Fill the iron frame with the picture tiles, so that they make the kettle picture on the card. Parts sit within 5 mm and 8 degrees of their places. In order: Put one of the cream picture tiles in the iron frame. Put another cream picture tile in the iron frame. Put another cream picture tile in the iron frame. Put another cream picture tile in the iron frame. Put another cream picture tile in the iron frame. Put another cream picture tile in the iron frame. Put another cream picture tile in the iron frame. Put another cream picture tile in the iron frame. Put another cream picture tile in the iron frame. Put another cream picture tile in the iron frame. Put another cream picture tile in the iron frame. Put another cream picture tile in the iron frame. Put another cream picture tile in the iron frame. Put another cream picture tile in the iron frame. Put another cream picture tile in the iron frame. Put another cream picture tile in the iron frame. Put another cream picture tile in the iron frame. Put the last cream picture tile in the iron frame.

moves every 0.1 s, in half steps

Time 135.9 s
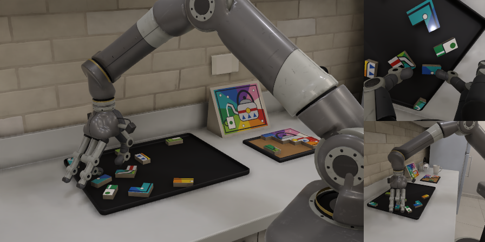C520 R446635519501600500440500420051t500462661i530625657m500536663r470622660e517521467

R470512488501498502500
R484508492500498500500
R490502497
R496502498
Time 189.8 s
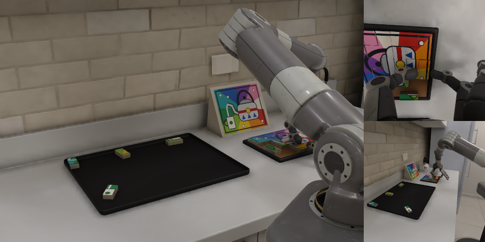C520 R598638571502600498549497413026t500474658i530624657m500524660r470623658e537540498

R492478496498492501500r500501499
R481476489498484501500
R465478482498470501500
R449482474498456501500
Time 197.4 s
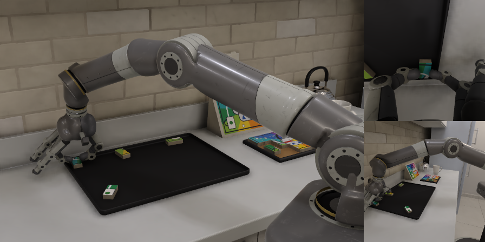C520 R417641549485596523410496457019t500478658i530620661m500521660r470619661e502550474

R500498500i500492506m500497499r500492506
R500496500i500492505r500493505
Rt500502499i500495504r500495504
R500496500
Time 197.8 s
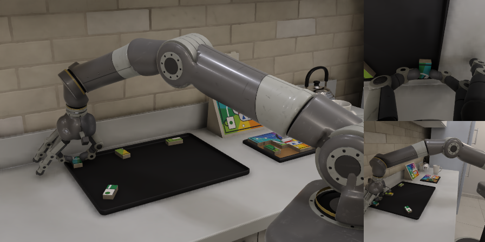C520 R417641549485596523410496457019t500478658i530611667m500521660r470611667e502549474

R500492500
R501486502
R501480502
R500478500
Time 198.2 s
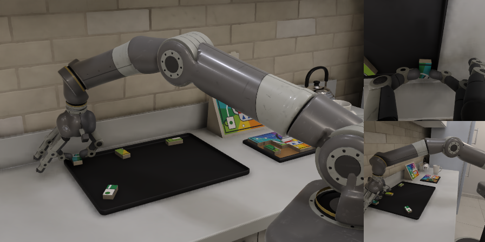C520 R417638550485596524410496457019t500478658i530610668m500521660r470610668e503548474

R506478501500502500500
R517478502500506500500
R535482505500510500500
R552484510500514500500
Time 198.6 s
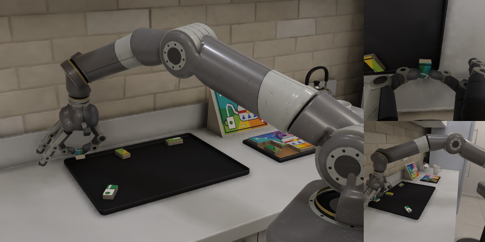C520 R421634550486596524408496461019t500478658i530610668m500521660r470610668e505543473

R574488513499520498500e523446487
R596492518499528498500
R610496520500532500500
R620498522500534500500
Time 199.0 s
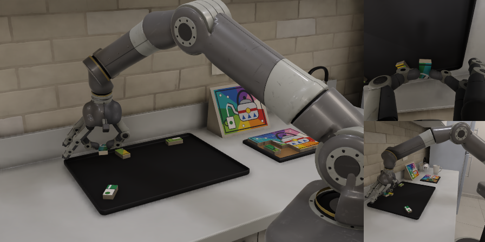C520 R441632554490596527402496480019t500478658i530610668m500521660r470610668e512529470

R624498524499534498500
R621500524499534498500
R621500524499536498500
R623500522500536497500
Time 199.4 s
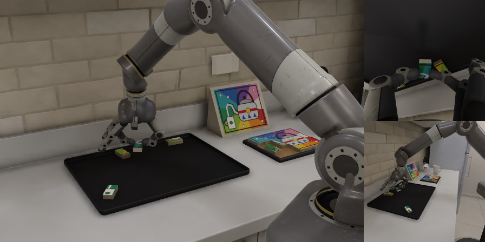C520 R468632559498596528400496507019t500478658i530610668m500521660r470610668e520519469

R624500524500534497500
R621500524499534498500
R622498525499536498500
R622498525499536498500
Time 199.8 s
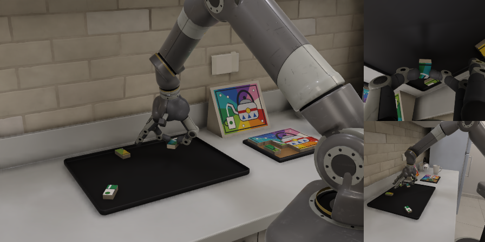C520 R496632565506596527406496533019t500478658i530610668m500521660r470610668e527514469

R621500524499534498500
R623500522499534498500
R624500524500534500500
R621500524500534500500
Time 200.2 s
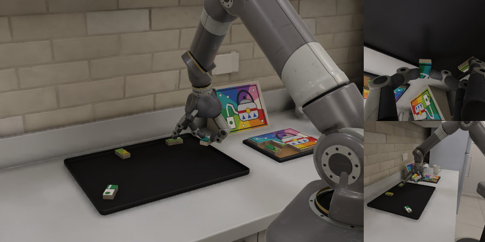C520 R523632570512596524418496557019t500478658i530610668m500521660r470610668e534511472

R621500524500536497500
R621502524500536497500
R617504525500532500500e520512528
R607506522500530500500e520514528
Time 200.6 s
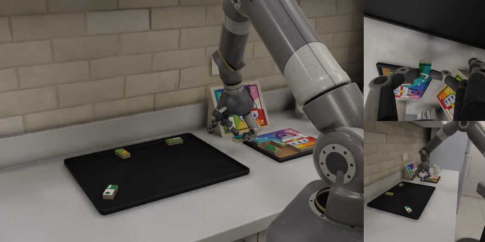C520 R550632575519596520436496577019t500478658i530610668m500521660r470610668e539513478

R591508517500526500500e518514526
R570508514499520498500e516512523
R549506510502514499500e511510517
R531506506502508499500
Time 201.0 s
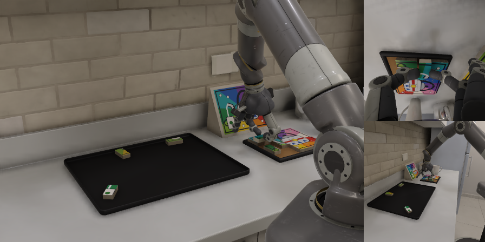C520 R566634578522596517449496586019t500478658i530610668m500521660r470610668e543515483

R518506503500504500500
R510502503500502500500
hold
hold
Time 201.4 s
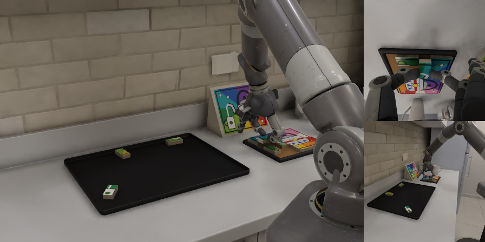C520 R569635579522596516451497587019t500478658i530610668m500521660r470610668e544516484

hold
R500500500
hold
hold
R502504499
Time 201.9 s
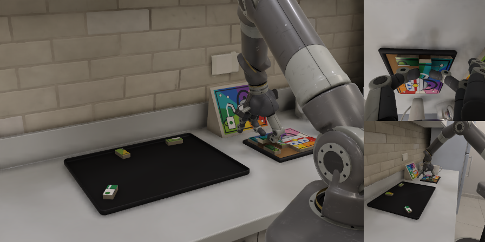C520 R569635579522596516451496587019t500478658i530610668m500521660r470610668e544516484

R500510497497500500500
R500512497
R500510500
R501508502
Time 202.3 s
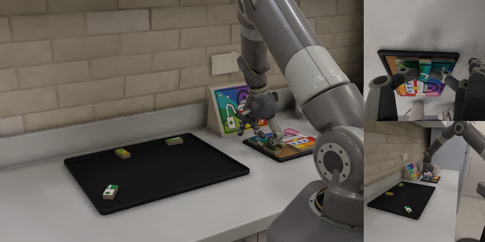C520 R569638578522596515451498587019t500478658i530610668m500521660r470610668e543517485

R501508502
R501508502
hold
R500502500
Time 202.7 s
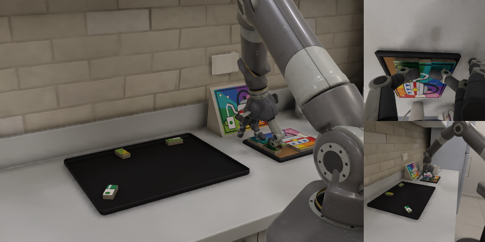C520 R569639579522596515451498587019t500478658i530610668m500521660r470610668e543518486

R500500500
hold
hold
Rt500501500m500499500
Rt500500499m500499500
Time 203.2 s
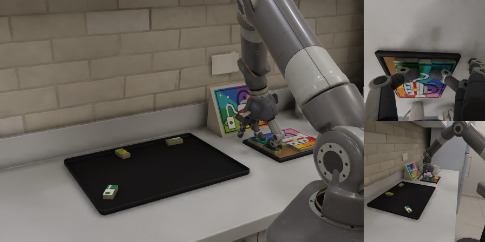C520 R569639579522596515451498587019t500478658i530610668m500521660r470610668e543518486

Rt500498500m500502500
Rt500497500m500503500
Rt500496500i500503498r500503498
Ri500508494r500508494
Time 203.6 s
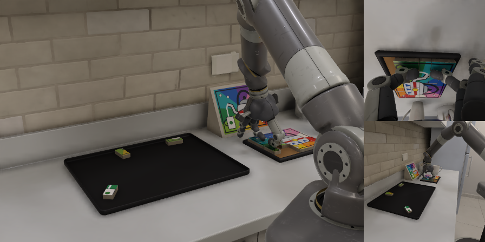C520 R569639579522596515451498587025t500476658i530612667m500523660r470611668e543518486

Ri500509493r500509493
Ri500508494r500508494
Ri500506495r500507495
Ri500505496r500505496
